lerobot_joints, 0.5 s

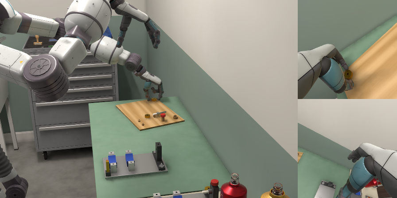R joints 88 37 -50 110 54 -105 54, 700 -123 523, 0 0 -100, 100 0 0, 119, tips 21 -14 152, 30 130 154, 6 130 155. L joints 72 57 -84 70 56 -34 39, 792 535 30, 0 1 -100, -99 -16 0, 23, tips 21 -28 153, 22 -88 155, 9 -55 93. Torso joints 545. Camera 699 -1644 892, 3 93 -37, 100 -3 -2
{"right_j1.pos": 88.5, "right_j2.pos": 36.9, "right_j3.pos": -50.4, "right_j4.pos": 109.7, "right_j5.pos": 54.2, "right_j6.pos": -104.6, "right_j7.pos": 54.1, "right_grip.pos": 100, "right_thumb_x.pos": 21.3, "right_thumb_y.pos": -13.6, "right_thumb_z.pos": 151.9, "right_index_x.pos": 29.9, "right_index_y.pos": 129.6, "right_index_z.pos": 153.6, "right_middle_x.pos": 5.7, "right_middle_y.pos": 130.3, "right_middle_z.pos": 154.5, "left_j1.pos": 72.3, "left_j2.pos": 57.2, "left_j3.pos": -84.3, "left_j4.pos": 69.6, "left_j5.pos": 56.2, "left_j6.pos": -34.1, "left_j7.pos": 39.0, "left_grip.pos": 19, "left_thumb_x.pos": 21.2, "left_thumb_y.pos": -27.8, "left_thumb_z.pos": 152.9, "left_index_x.pos": 22.4, "left_index_y.pos": -87.8, "left_index_z.pos": 154.7, "left_middle_x.pos": 8.7, "left_middle_y.pos": -54.6, "left_middle_z.pos": 92.6, "t1.pos": 545.1}

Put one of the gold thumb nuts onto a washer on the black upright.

{"right_j1.pos": 88.5, "right_j2.pos": 36.8, "right_j3.pos": -50.4, "right_j4.pos": 109.6, "right_j5.pos": 54.2, "right_j6.pos": -104.6, "right_j7.pos": 54.1, "right_grip.pos": 100, "right_thumb_x.pos": 21.2, "right_thumb_y.pos": -13.5, "right_thumb_z.pos": 151.9, "right_index_x.pos": 30.0, "right_index_y.pos": 129.5, "right_index_z.pos": 153.6, "right_middle_x.pos": 5.7, "right_middle_y.pos": 130.2, "right_middle_z.pos": 154.5, "left_j1.pos": 72.3, "left_j2.pos": 57.1, "left_j3.pos": -84.4, "left_j4.pos": 69.4, "left_j5.pos": 56.5, "left_j6.pos": -34.1, "left_j7.pos": 38.8, "left_grip.pos": 10, "left_thumb_x.pos": 21.3, "left_thumb_y.pos": -34.5, "left_thumb_z.pos": 152.9, "left_index_x.pos": 23.5, "left_index_y.pos": -78.8, "left_index_z.pos": 155.0, "left_middle_x.pos": 8.7, "left_middle_y.pos": -53.9, "left_middle_z.pos": 91.9, "t1.pos": 545.0}
